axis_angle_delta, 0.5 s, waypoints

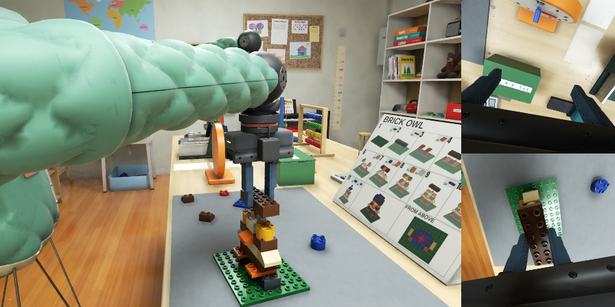R 630 -392 157, 1 0 -100, 99 11 1, 30. L 823 250 295, 0 0 -100, 0 100 0, 110. Camera 445 -895 358, 25 94 -22, 97 -26 -1

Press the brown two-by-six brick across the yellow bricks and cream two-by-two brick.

right position: -0.3 -0.5 -0.9; rotation: -0.38 0.16 -0.91 1.4; gripper: 0.0
left position: 0.1 0.0 -0.1
